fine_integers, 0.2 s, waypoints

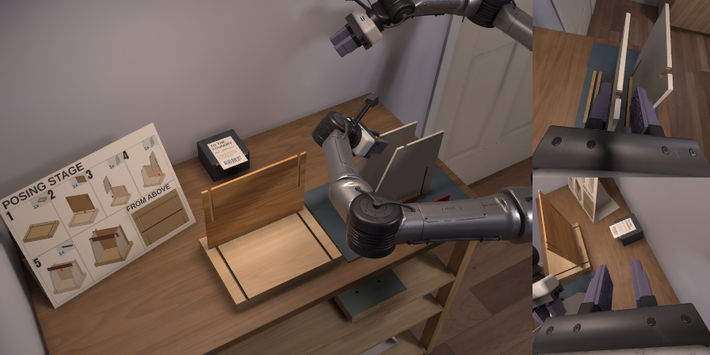R 655 -10 382, 58 59 -57, 71 -70 0, 28. L 471 110 225, -42 -70 -57, -86 51 1, 28. Base. Camera 112 1206 1293, 37 -58 -73, -85 -53 -1
65500,-991,38181,-23084,-9705,-12101,2793,47102,11029,22511,11093,-19463,5713,2820,0,0,0

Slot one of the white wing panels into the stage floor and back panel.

65501,-964,38178,-23080,-9705,-12106,2793,46461,9937,21586,11113,-19463,5733,1920,5,0,2
